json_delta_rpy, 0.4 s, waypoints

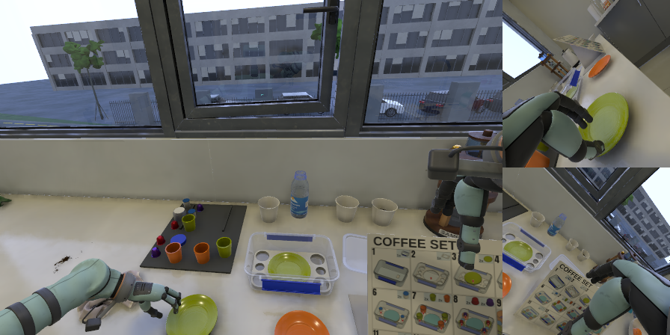R 457 -96 1186, 0 0 -100, 100 0 0, 81, tips 13 -10 103, 18 89 104, 3 90 105. L 422 414 806, 14 -22 -97, -53 81 -26, 30, tips 13 -18 104, 18 -60 105, 4 -60 105. Base. Camera 152 38 1394, 83 36 -43, 38 -92 -5

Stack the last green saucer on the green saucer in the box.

{"right": {"position": {"x": 0.1, "y": -1.0, "z": -0.2}, "rotation": {"roll": 0.0, "pitch": 0.1, "yaw": 0.0}}, "left": {"position": {"x": -6.4, "y": 6.1, "z": -7.1}, "rotation": {"roll": 0.2, "pitch": 0.2, "yaw": -0.1}, "thumb": {"thumb_x": 0.2, "thumb_y": -0.7, "thumb_z": 0.0}, "index": {"index_x": 0.0, "index_y": 0.4, "index_z": 0.0}, "middle": {"middle_x": 0.1, "middle_y": 1.3, "middle_z": 0.0}}, "base": {"forward": -0.1, "left": 0.1, "turn_left": 0.0}}
